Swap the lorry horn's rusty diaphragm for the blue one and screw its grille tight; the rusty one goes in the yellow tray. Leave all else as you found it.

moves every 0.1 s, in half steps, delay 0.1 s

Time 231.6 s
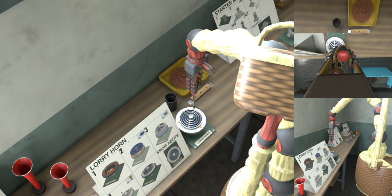C555 R527826489500600500571500571030e567698411

hold
hold
R500502500
R500506500
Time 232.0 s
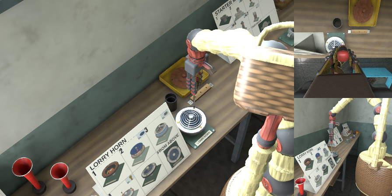C555 R527826489500600500570500571030e567699411

hold
hold
R501498498
hold
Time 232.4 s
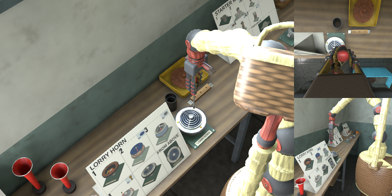C555 R526827489500600500570500571030e566699412

R502498499501506502500
R504498499501544502500
R505498497501586502500
R505498497501604502500
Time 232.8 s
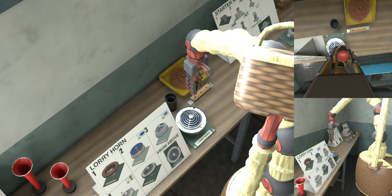C555 R526827489501600500584500554030e566699412

R503498497501606502500
R503500497501608502500
R501500498501608502500
R501500498501608502500
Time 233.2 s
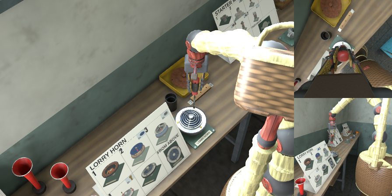C555 R527827489501600500594499467030e567699411

R501500498501606502500
R503500497501606504500
R503500497501608504500
R501500498501608504500
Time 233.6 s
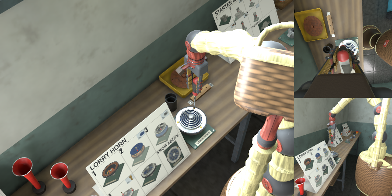C555 R527827488501600500542500409030e567699411

R502500499501608502500
R500500500501608502500
R502500499501608502500
R501500498503606503500
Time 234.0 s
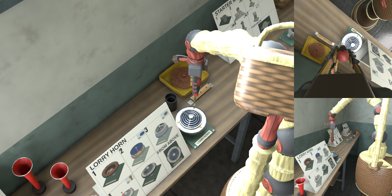C555 R526827488501600499473500404030e566699411

R501500498503598503500
R502494499502558501500
R502488499501506502500
R504488499501452502500
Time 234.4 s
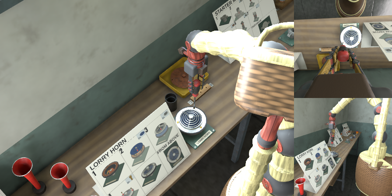C555 R526826488501600500429500430030e567699411

R504492499501414502500
R506496498500398500500
R504496499500396500500
R504496499500394500500
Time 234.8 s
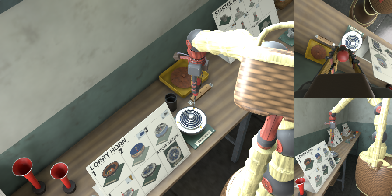C555 R527826488500600500491500400030e567699410

R504496499500394500500
R504496499500394500500
R504496499500394500500
R502496499502394499500
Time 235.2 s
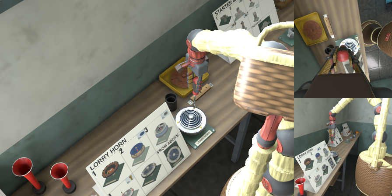C555 R527826488500600500565500424030e567699410

R502496499502396499500
R502496499500396500500
R504496499500394500500
R502496501500394500500
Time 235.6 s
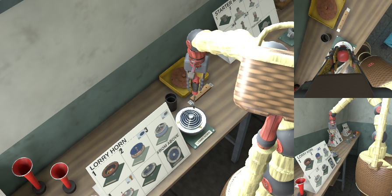C555 R527826489500600500600500492030e567699410

R502496499499394498500
R502496499499394498500
R502498499500402500500
R502498499501438502500
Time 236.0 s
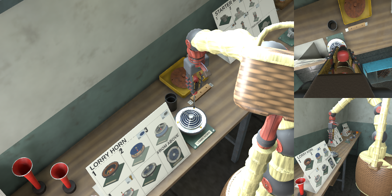C555 R527826489500600500577500563030e567699411

hold
hold
R504496499500500500500
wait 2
R502500499
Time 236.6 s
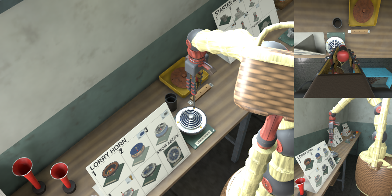C555 R527826489500600500571500571030e567699411

R502504499
R502504499
hold
hold
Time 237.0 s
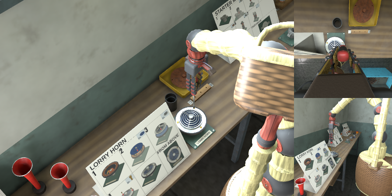C555 R526827489500600500571500571030e567699411

R503498497502544499500
R503498497502588499500
R503498497501606502500
R506498498501606502500
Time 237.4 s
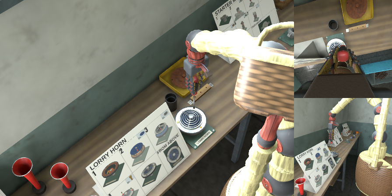C555 R526827489501600500593499536030e567699411

R504498499501606502500
R503498497501608502500
R501498498500608500500
R501500498501608502500
